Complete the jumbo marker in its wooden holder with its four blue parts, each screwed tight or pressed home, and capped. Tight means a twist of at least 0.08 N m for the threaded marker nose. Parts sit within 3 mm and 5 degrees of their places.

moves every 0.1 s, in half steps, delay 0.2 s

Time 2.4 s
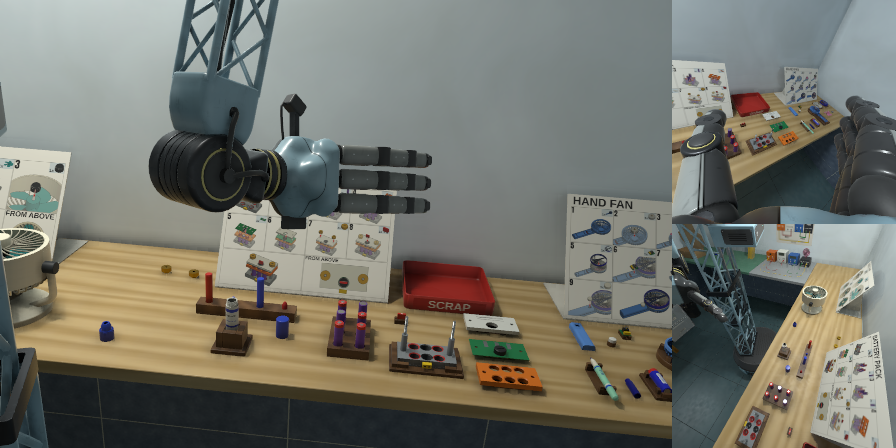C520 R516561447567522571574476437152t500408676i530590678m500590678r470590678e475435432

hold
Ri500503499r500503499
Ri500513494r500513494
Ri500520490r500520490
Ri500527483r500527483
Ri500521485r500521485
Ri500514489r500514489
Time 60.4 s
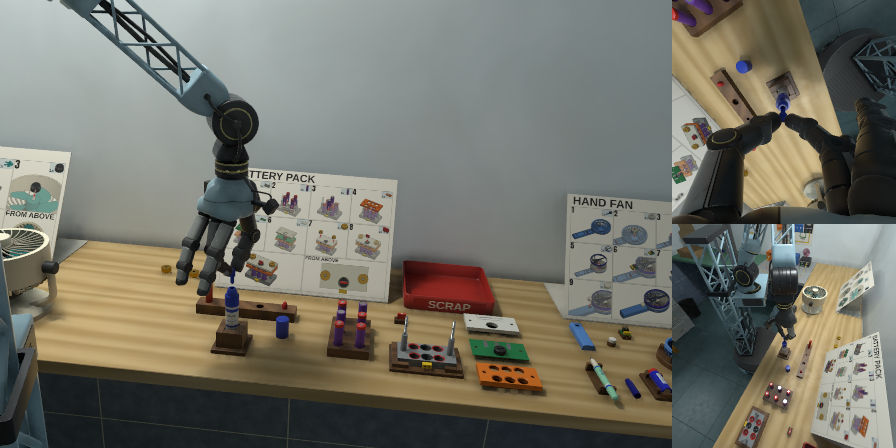C520 R459621500499600500445500417003t500484675i530601674m500511678r470595676e376481464

R500520500
R501520499
R500520500
R500514500
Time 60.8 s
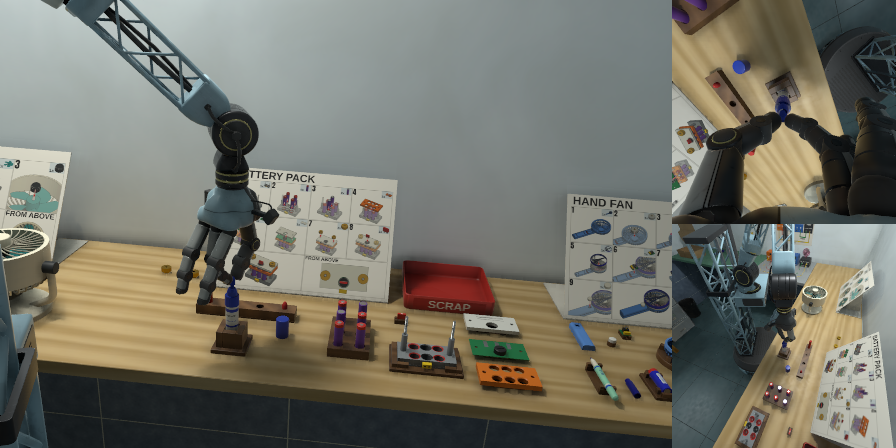C520 R459626500499600500445500417003t500484675i530601674m500511678r470595676e377482467

R499510499
hold
hold
R500502500
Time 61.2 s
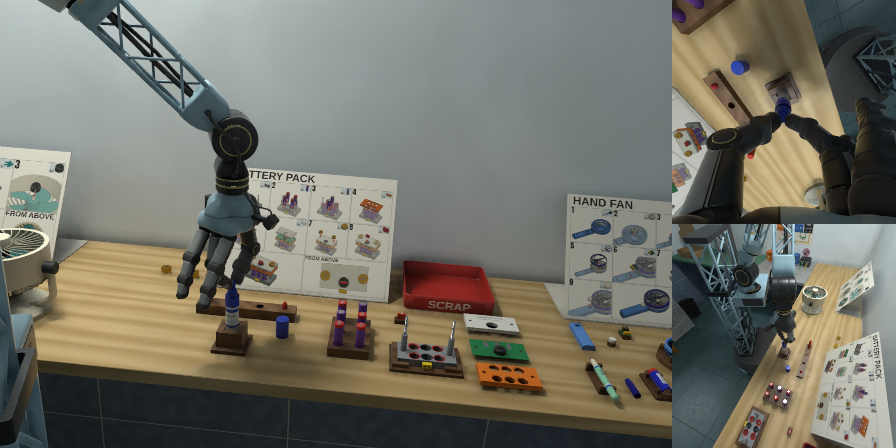C520 R459627500499600501445500417003t500485675i530601674m500511677r470595676e378483468

R500496500
R500494500
R500492500
R500492500
hold
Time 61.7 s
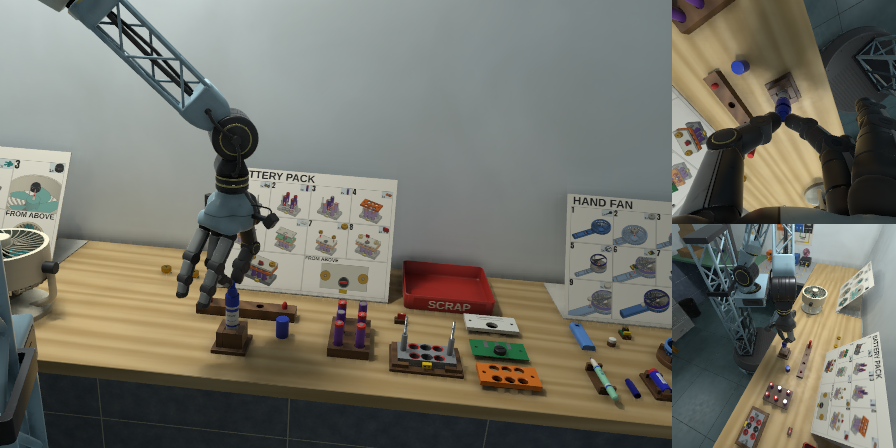C520 R459626500499600500445500417003t500485675i530601674m500511678r470595676e377482467

hold
hold
R500502500
R500506500
R500508500
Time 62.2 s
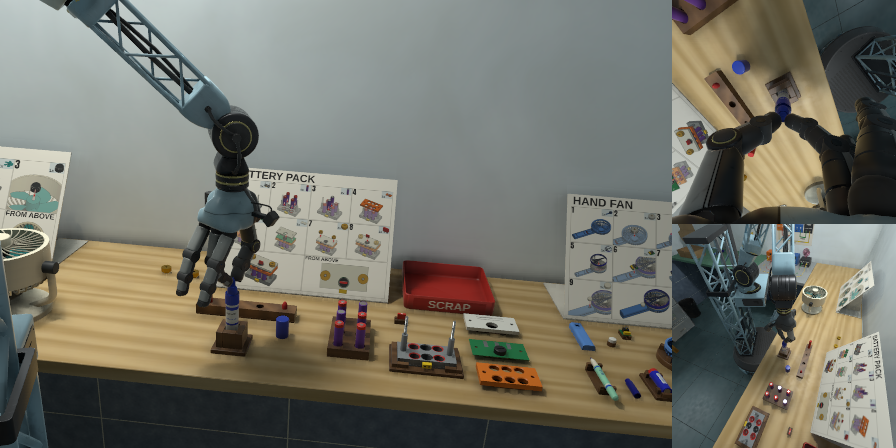C520 R459625500499600500445500417003t500485675i530601674m500511678r470595676e377482467

R500506500
hold
hold
Rt500505498m500492497
Rt500499500m500499500
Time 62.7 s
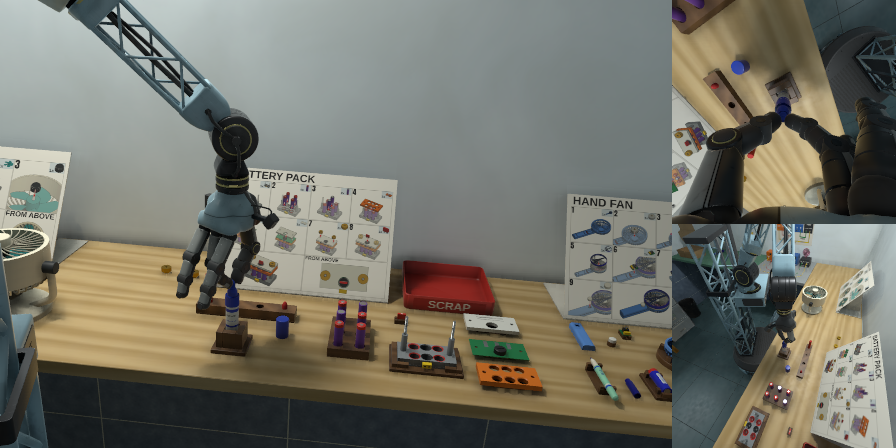C520 R459627500499600500445500417006t500483676i530601674m500512678r470595676e377483468

Rm500501500
R499502499500498500500
Rt500499500m500501500
R503498500m500501500
R510480504500498500500t500495500i500502499m500505500r500502499
R522464512501492499500t500490500i500512492m500512500r500515492
R551464528501482499500t500488500i500518488m500513500r500517491
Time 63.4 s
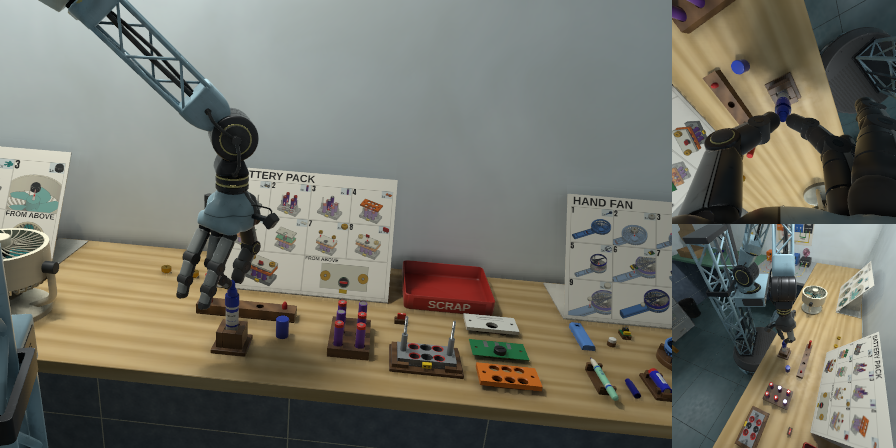C520 R460625501499600500446500416009t500482676i530601674m500514678r470595676e377482467

R579482541499472499500t500488500i500517487m500512500r500516490
R594520549499468499500t500490500i500512491m500510500r500515489
R585556546500470500500t500494500i500507494r500512490
R562590533501478499500i500504496r500509493e576558565
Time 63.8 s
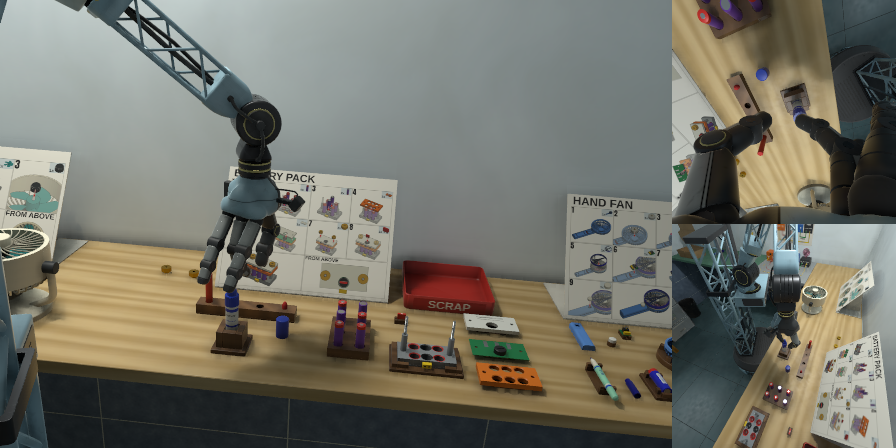C520 R474622508500600500461500408037t500468676i530620661m500528678r470615664e385487474

R542608523501488499500
R520598511i500504496
R507570504i500503497
R500538500i500503497
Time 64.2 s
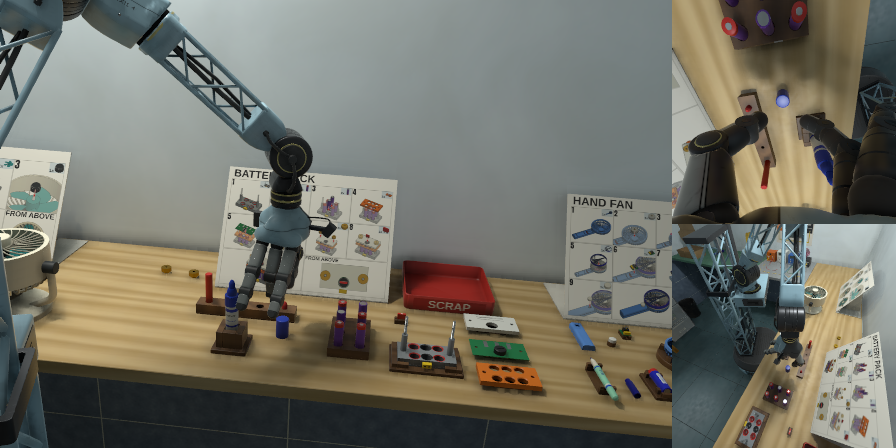C520 R484642513499600499472499404043t500466676i530620661m500532678r470625657e398499487

hold
R499502499i500503497
Ri500507494
Ri500507494
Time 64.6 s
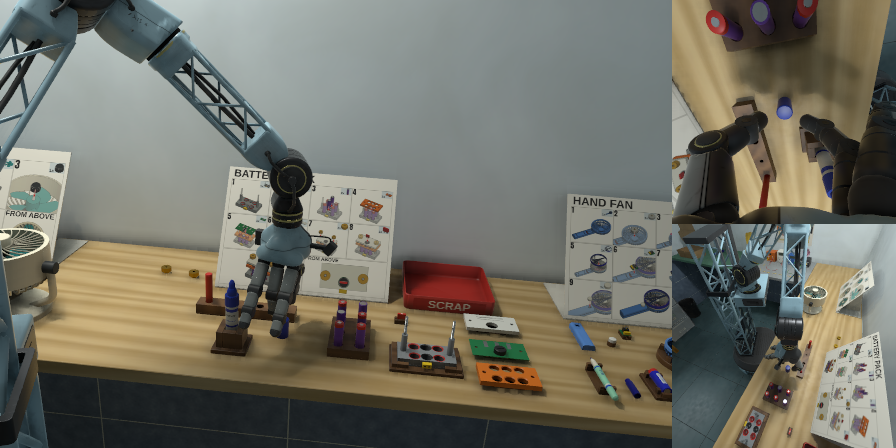C520 R484646513500600500472500404043t500466676i530618663m500532678r470624657e400501488

Ri500507493
Ri500503497
hold
hold
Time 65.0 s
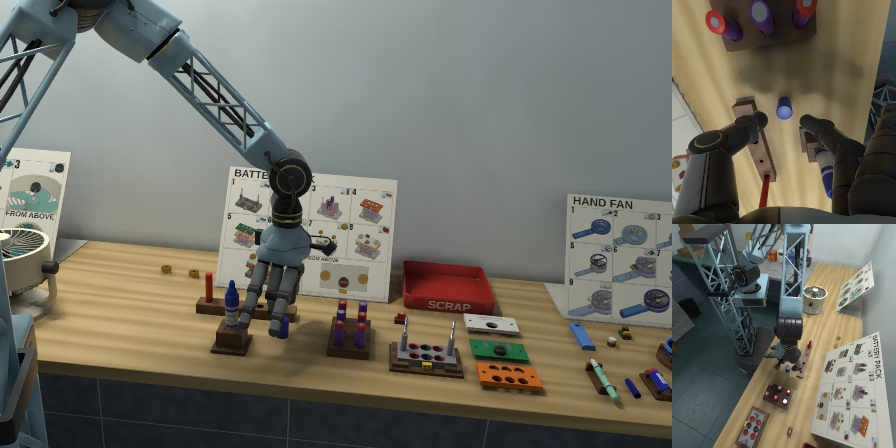C520 R484646513500600500471500404043t500466676i530624657m500532678r470624657e400501488

R499514501
R497528500t500503499i500498502m500495499
R499540499t500501500i500500501m500499500
R501538499t500502500i500499501m500497500
R500530500t500506499i500497503m500492498r500497502
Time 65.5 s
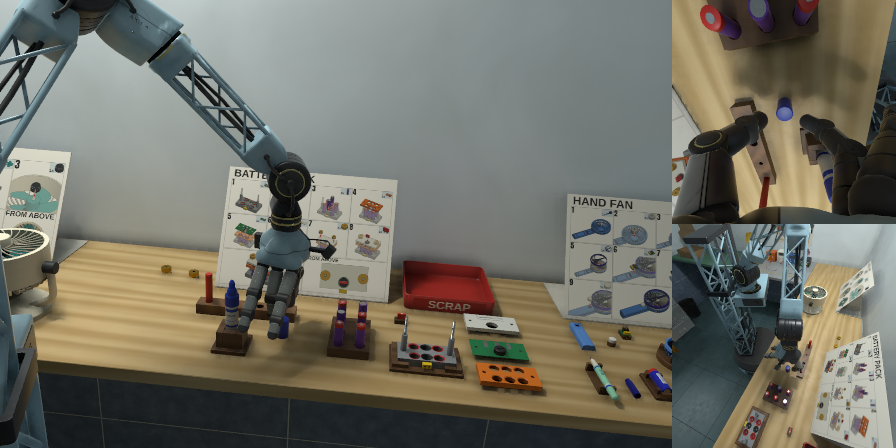C520 R484650513500600500471500404040t500466675i530624657m500530678r470624657e402503490

R499520501t500500501i500500499m500499500r500500499
Rt500500501m500502501
R499502499i500503497r500503498
R500500500
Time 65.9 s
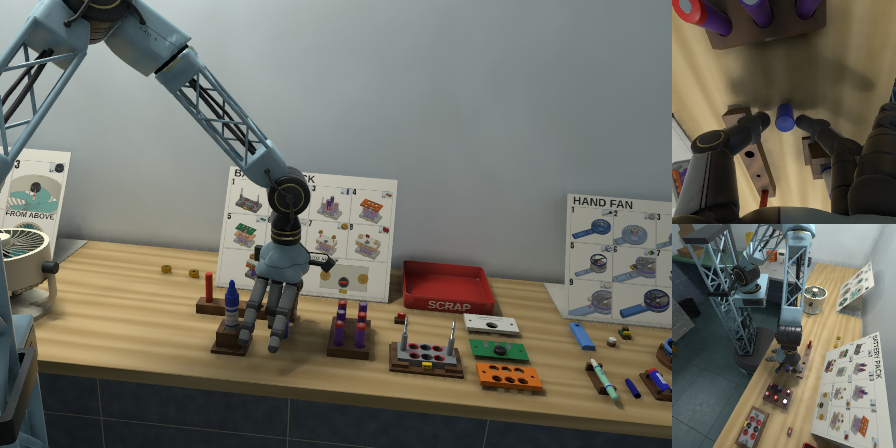C520 R484656513500600500471500404034t500469676i530622659m500526677r470623658e404505492

hold
Rt500503500m500498500
R500500500500498500500t500506500m500494500
Rt500506500m500491500
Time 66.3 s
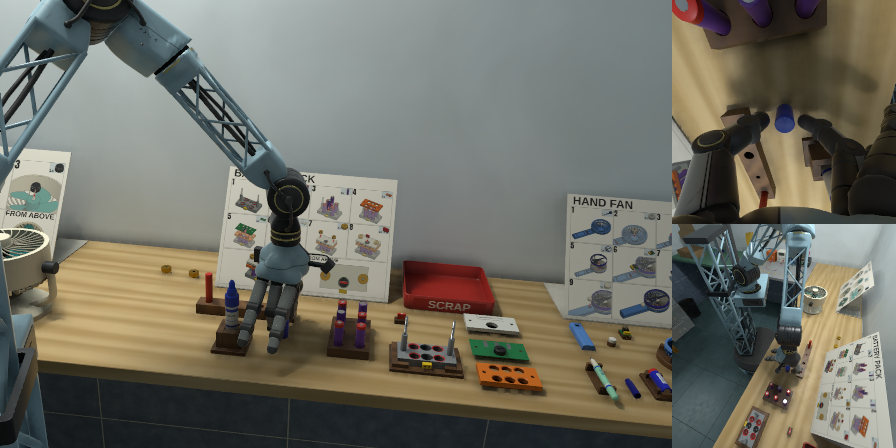C520 R484656513500600500471500404038t500468676i530625656m500529678r470625657e404505492

Rt500506500m500494500
Rt500506500m500494500
R499500499500498500500t500503499i500499501m500495499
Rt500509496i500495505m500485494r500498502
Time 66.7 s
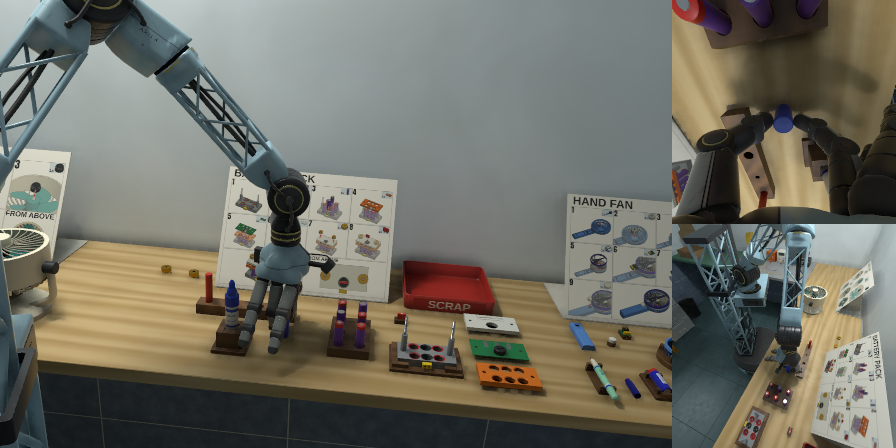C520 R484656513500600500472500404025t500474676i530625656m500522679r470624658e404505492

Rt500514494i500493506m500476490r500494505
R500496500t500516494i500493506m500476489r500490508
R500478500t500516494i500492506m500474489
R500454500500502500500t500516494i500492506r500492506
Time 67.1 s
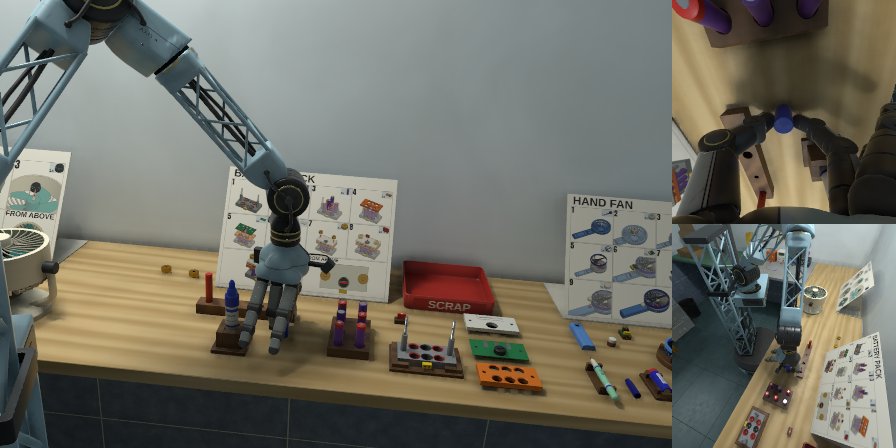C520 R484656513500600500473500404021t500476675i530620661m500520678r470620661e404505492

R499422499i500492506r500492505
R496400499i500492505r500492505
R490388493i500492505r500492505
R477388487i500493504r500492505
